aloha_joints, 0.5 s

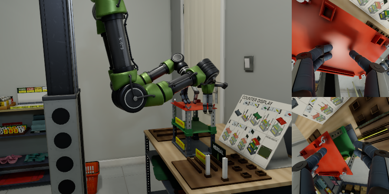R joints -14 1 108 50 -64 128, 522 18 260, 19 39 -90, -41 -80 -44, 65, tips 0 -42 145, 12 40 146, -12 40 147. L joints 9 3 111 48 -98 116, 498 180 257, 6 -15 -99, 34 -93 16, 40, tips 0 30 145, 12 -26 145, -12 -27 145. Torso joints 786. Base. Camera 23 -1069 474, 18 97 -14, 98 -19 -3
[0.150, 0.058, 1.946, 0.845, -1.707, 2.026, 0.31, 0.000, 0.030, 0.145, 0.012, -0.026, 0.145, -0.012, -0.027, 0.145, -0.249, 0.023, 1.877, 0.871, -1.122, 2.229, 0.51, 0.000, -0.042, 0.145, 0.012, 0.040, 0.146, -0.012, 0.040, 0.147, 0.786, 0.000, 0.000, 0.000]

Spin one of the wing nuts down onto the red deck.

[0.154, 0.051, 1.914, 0.859, -1.682, 1.999, 0.38, 0.000, 0.030, 0.145, 0.012, -0.035, 0.149, -0.012, -0.034, 0.149, -0.249, 0.030, 1.842, 0.881, -1.106, 2.207, 0.51, 0.000, -0.041, 0.146, 0.012, 0.040, 0.147, -0.012, 0.041, 0.147, 0.785, 0.000, 0.000, 0.000]
